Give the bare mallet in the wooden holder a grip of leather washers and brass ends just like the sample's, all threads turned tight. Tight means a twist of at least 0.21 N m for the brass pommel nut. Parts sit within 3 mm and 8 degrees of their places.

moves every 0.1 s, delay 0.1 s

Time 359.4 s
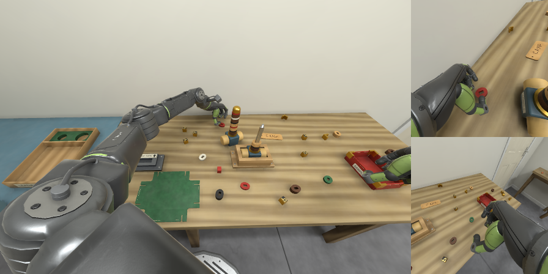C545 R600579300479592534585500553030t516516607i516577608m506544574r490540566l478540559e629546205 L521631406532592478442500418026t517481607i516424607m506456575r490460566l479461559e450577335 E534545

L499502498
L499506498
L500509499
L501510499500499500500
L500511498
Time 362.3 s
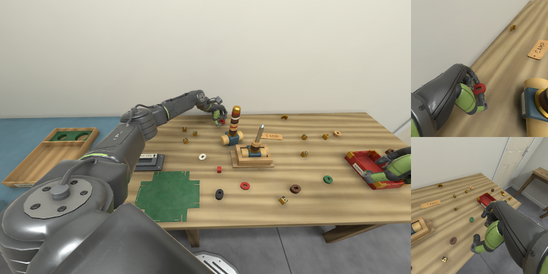C545 R600579300479592533585500553030t516516607i516577608m506544574r490540566l478540559e629546205 L521631405533592479446500416014t517475606i518435608m506456567r490460559l479460554e449577335 E534545

L502449492500492500500m500499498
L503447489500491500500t500497499i501504498r500499499l500499499
L503446487499491500500t500497499i501506498m500499498r500499498l500499499
R500499499 L505447484499491499500t500496498i501507497l500499499e489475501
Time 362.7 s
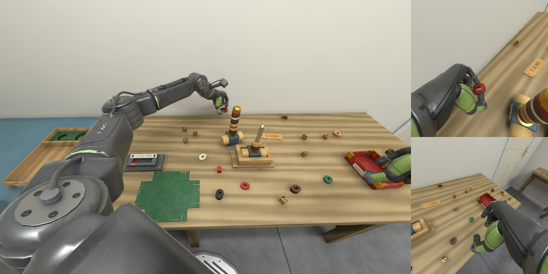C545 R600579300479592534585500553030t516516607i516577608m506544574r490540566l478540559e629546205 L523609402535592483456500410014t517474606i518435608m506455565r490458558l478459552e440567336 E534545

L506449480500491499500t500496498r500499498l500499499
L507451476500492500500t500495497i502508496m500500499
L508453473499492500500t500495498
L510456468499491500500
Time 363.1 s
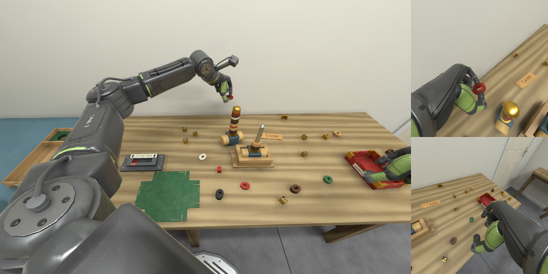C545 R600579300479592533585500553030t516516607i516577608m506544574r490540566l478540559e629546205 L526587394537592488469500405013t517473606i518435608m506455563r490457556l478458551e436557336 E534545

L512460464500491500500
L513466460500491500500
L514472456499491500500e510484502
L515481453499491500500e511485502
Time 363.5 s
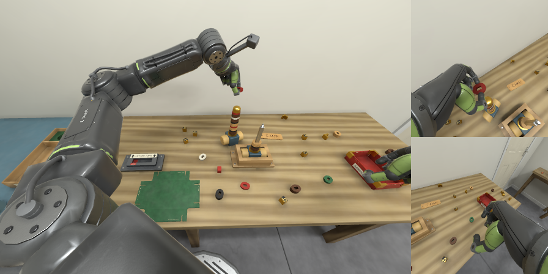C545 R600579300479592533585500553030t516516607i516577608m506544574r490540566l478540559e629546205 L531571378538592493483500402013t517473607i518435608m506455563r490457556l478458551e437550336 E534545

L515491452499491500500
L514505454499492500500
L513516458500492500500
L510525467500493500500
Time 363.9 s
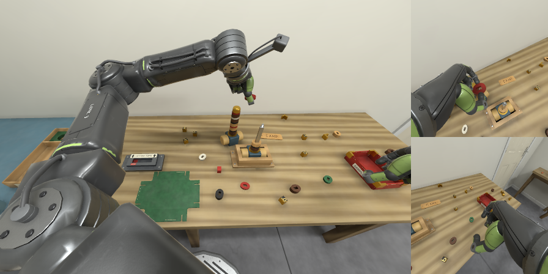C545 R600579300479592534585500553030t516516607i516577608m506544574r490540566l478540559e629546206 L538570359539592499496500400013t517473607i518435608m506455563r490457556l478458551e442546338 E534545

L507528476499494500500t499498498i500506498
L503526486499495500500t499499498i500505498
L501521492t499500499i500504499m500500501e504507501
L500514496500499500500r499500501
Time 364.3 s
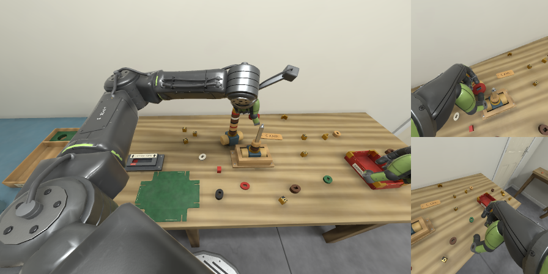C545 R600579300479592534585500553030t516516607i516577608m506544574r490540566l478540559e629546205 L541582350539592502505500400014t517474606i517435608m506455563r490457556l478458551e449550339 E534545

L499507499t500499499m500500502l501501501
L499504499r500500501
hold
hold
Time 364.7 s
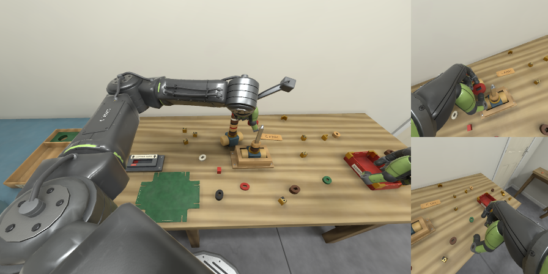C545 R600580300479592533585500553030t516516607i516577608m506544574r490540566l478540559e629547205 L541586349539592502506500400014t517474606i517435608m506455565r490458557l478459552e449553339 E534545

hold
hold
hold
L498499500
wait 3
L505499500
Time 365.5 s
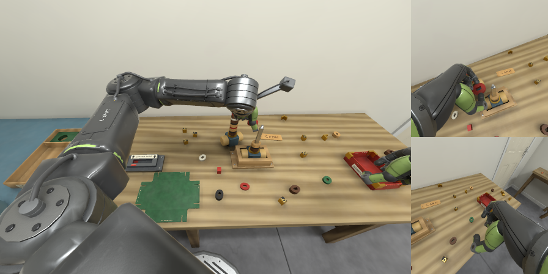C545 R600580300479592534585500553030t516516607i516577608m506544574r490540566l478540559e629546205 L541586349539592502505500400014t517474606i517435608m506455565r490458557l479459552e449553339 E534545

L512499500
L517499501
L518500501
L514501500
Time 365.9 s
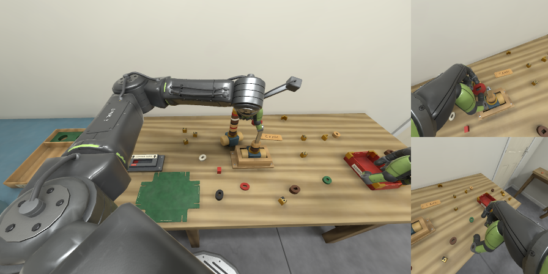C545 R600580300479592534585500553030t516516607i516577608m506544574r490540566l478540559e629546205 L545586350539592502505500400014t517474606i517435608m506455565r490458557l479459552e454553339 E534545

L509502500
L503504500
L500507499
L499509499
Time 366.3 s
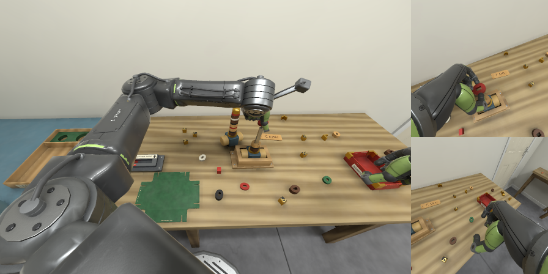C545 R600580300479592534585500553030t516516607i516577608m506544574r490540566l478540559e629546205 L550588350539592502506500400014t517474606i517435608m506455565r490458557l479459552e458554339 E534545

L499511499500501500500
L499516499
L499521499e498508500
L499526500
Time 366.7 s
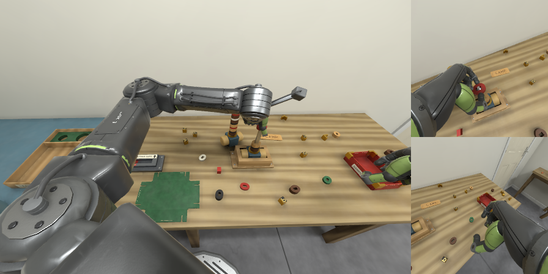C545 R600580300479592534585500553030t516516607i516577608m506544574r490540566l478540559e629546205 L550593350539592502505500400014t517474606i517435608m506455565r490458557l479459552e458557339 E534545

L499529499
L499528499r500500501
L499524499
L499516499
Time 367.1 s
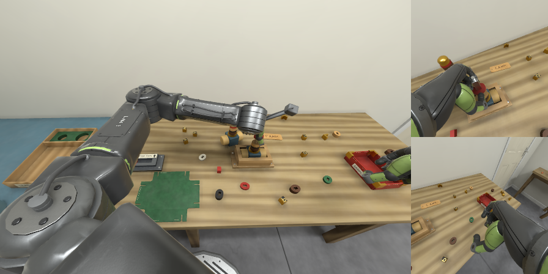C545 R600579300479592534585500553030t516516607i516577608m506544574r490540566l478540559e629546205 L550605350539592502505500400014t517474606i517435608m506455565r490458558l479459552e457562339 E534545

L499508499
hold
L499500499
hold
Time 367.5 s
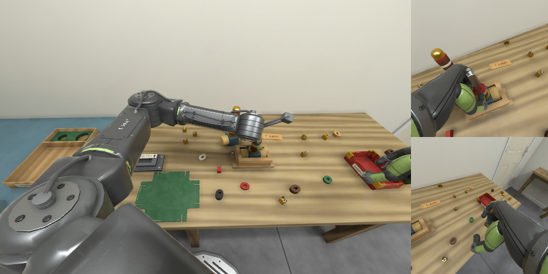C545 R600579300479592534585500553030t516516607i516577608m506544574r490540566l478540559e629546205 L550610350539592502505500400014t517474606i517435608m506455565r490458558l479459552e457565338 E534545

hold
Li500503499
Lt500499500i500501500
Lt500501500i500499500
Lt500504501i500497500
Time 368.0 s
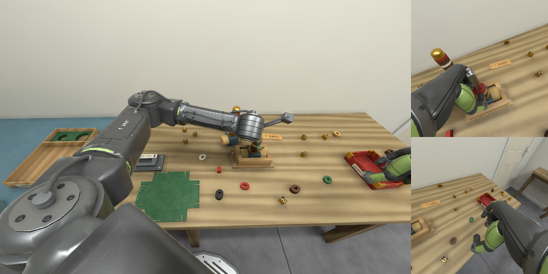C545 R600579300479592534585500553030t516516607i516577608m506544574r490540566l478540559e629546205 L550610350539592502505500400014t517474606i517434608m506455565r490458558l479459552e457565338 E534545

Lt499506500i499495499
Lt498510501i498488499m500501504r500502503l500501503
Lt499506500i499491499m500500506r500502504l500501504
Lm500500506r500501502l500501502
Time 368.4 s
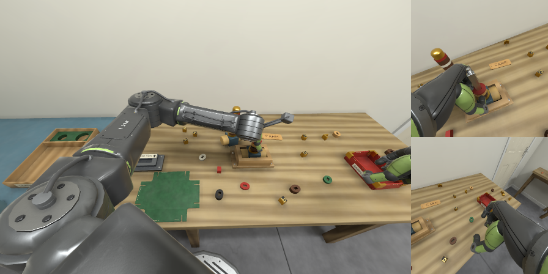C545 R600579300479592534585500553030t516516607i516577608m506544574r490540566l478540559e629546205 L550610350539592502505500400027t516483607i516425608m506456567r490459560l478460554e457565338 E534545

Li500499500m500501505r500500502l500500502
Lr500500502
hold
Lm500500501r500500502l500500502
Lr500500502
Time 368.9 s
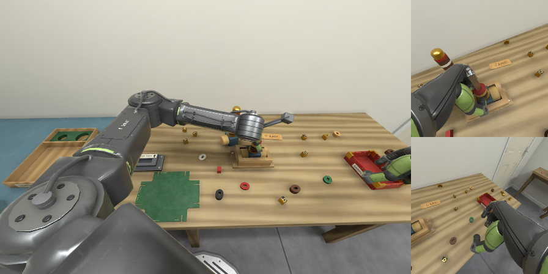C545 R600579300479592534585500553030t516516607i516577608m506544574r490540566l478540559e629546205 L550610350539592502505500400029t516484607i516422607m506457574r490460564l478460557e457565338 E534545

L497498500r500500502
L492497499l501500501
L486495498r500500501
L480492493e483493500
L478489486l500501501
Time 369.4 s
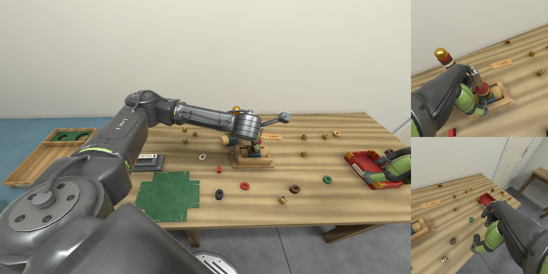C545 R600579300479592534585500553030t516516607i516577608m506544574r490540566l478540559e629546205 L547609350539592502505500400029t516484607i516422607m506457574r490460566l479460559e454564338 E534545

L483487476
L489488465
L498490457e516497502
L504493453499500500500
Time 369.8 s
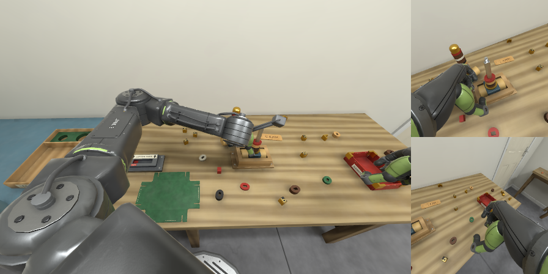C545 R600580300479592533585500553030t516516607i516577608m506544574r490540566l478540559e629547205 L540605340539592502505500400029t516484607i516422607m506457574r490460566l479461560e451563338 E534545

L508496455
L508498460
L506499472
L504500483
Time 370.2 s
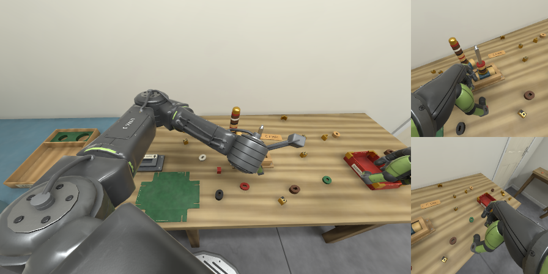C545 R600580300479592534585500553030t516516607i516577608m506544574r490540566l478540559e629546206 L543604321539592502505500400029t516484607i516422607m506457574r490460566l479461560e464564338 E534545

L501500492
hold
hold
hold
L499499499
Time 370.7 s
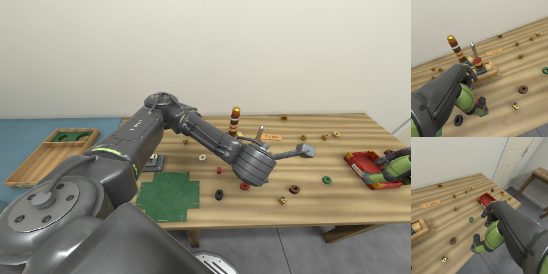C545 R600580300479592534585500553030t516516607i516577608m506544574r490540566l478540559e629546205 L545604316539592501505500400029t516484607i516422607m506457574r490460566l479461560e468565338 E534545

B500499502
B501495508
B502488518
B502482528
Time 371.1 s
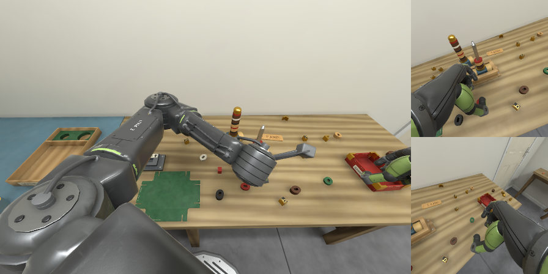C545 R601580300480592534585499553030t516516607i516577608m506544574r490540566l478540559e629546205 L545604316539592501505499400029t516484607i516422607m506457574r490460566l479461560e470565338 E534545

L502499499 B503476537
B504470545
B505465552
B506462559
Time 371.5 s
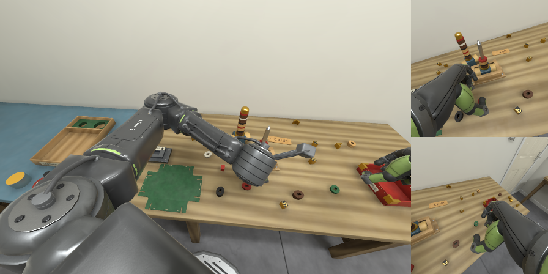C545 R601580300479592533585500553030t516516607i516577608m506544574r490540566l478540559e627546204 L545604316539592501505499400029t516484607i516422607m506457574r490460566l479461560e470565339 E534545

B507458565
B508454571
B509452575
B509450578
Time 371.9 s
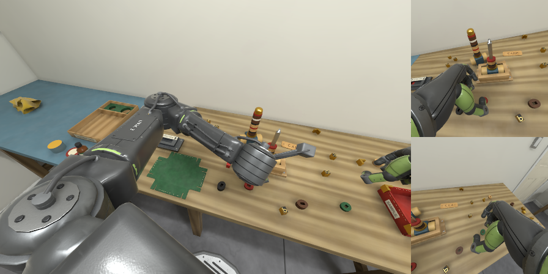C545 R601580300479592533585500553030t516516607i516577608m506544574r490540566l478540559e626547203 L545604317539592501505499400029t516484607i516422607m506457574r490460566l479461560e470565340 E534545

B509449579
B509449580
B509449579
B509450577
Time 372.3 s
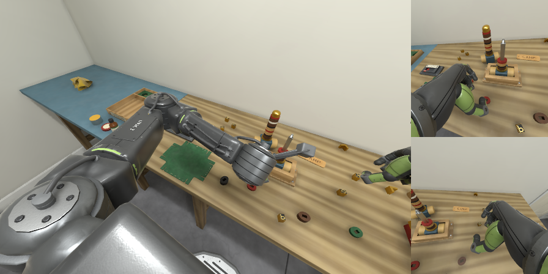C545 R601580300479592534585500553030t516516607i516577608m506544574r490540566l478540559e626547203 L545604317539592501505500400029t516484607i516422607m506457574r490460566l479461560e469565340 E534545

B508452574
B508454571
B507457566
B506461560
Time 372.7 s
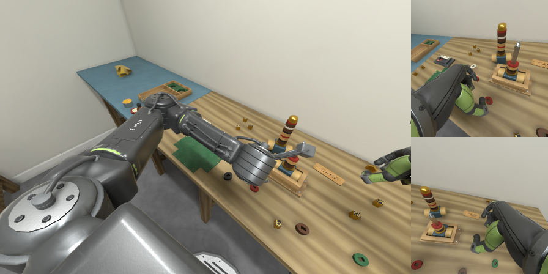C545 R600580300479592534585500553030t516516607i516577608m506544574r490540566l478540559e626547204 L545604317539592501505500400029t516484607i516422607m506457574r490460566l479461560e469565340 E534545

B505466553
B505471546
B504476537
B502482528
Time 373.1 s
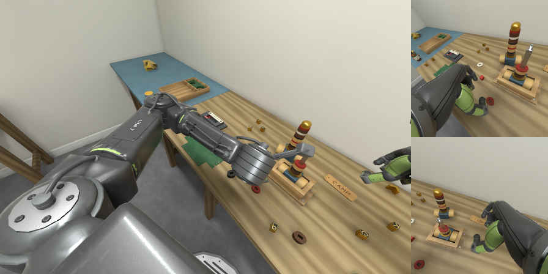C545 R600580300479592534585500553030t516516607i516577608m506544574r490540566l478540559e627546205 L544604317539592502505500400029t516484607i516422607m506457574r490460566l479461560e468565339 E534545

B501488519
B501494510
hold
hold
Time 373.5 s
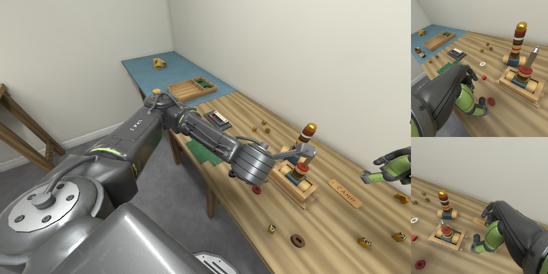C545 R600580300479592534585500553030t516516607i516577608m506544574r490540566l478540559e628546206 L544604317539592501505500400029t516484607i516422607m506457574r490460566l479461560e468565338 E534545

hold
hold
hold
E492501
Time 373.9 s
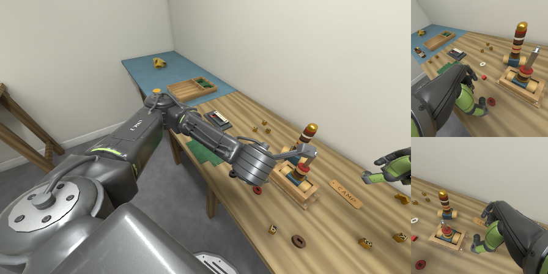C545 R601580300479592534585500553030t516516607i516577608m506544574r490540566l478540559e629546205 L545604316539592501505499400029t516484607i516422607m506457574r490460566l479461560e469565338 E534545

E471503
E441507
E408510
E380513
